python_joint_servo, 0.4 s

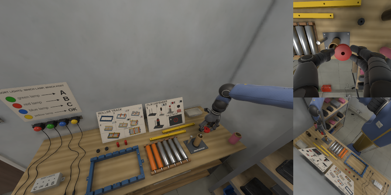R joints 109 72 -125 115 -73 -1 -147, 603 -526 215, 0 1 -100, 13 -99 0, 43, tips 0 -32 176, 15 32 177, -15 34 178. Torso joints 899. Base. Camera 143 -15 881, 81 -5 -58, -7 -100 0
arm.servo_j([1.911, 1.262, -2.173, 1.999, -1.271, -0.025, -2.565])
arm.gripper.move(0.043)
arm.move_thumb(0.000, -0.032, 0.176)
arm.move_index(0.015, 0.032, 0.177)
arm.move_middle(-0.015, 0.034, 0.178)
torso.move(0.899)
base.move(0.000, 0.000, 0.000)

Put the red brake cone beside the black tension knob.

arm.servo_j([1.817, 1.258, -2.213, 1.795, -1.155, -0.028, -2.586])
arm.gripper.move(0.029)
arm.move_thumb(0.000, -0.004, 0.165)
arm.move_index(0.015, 0.011, 0.171)
arm.move_middle(-0.015, 0.009, 0.171)
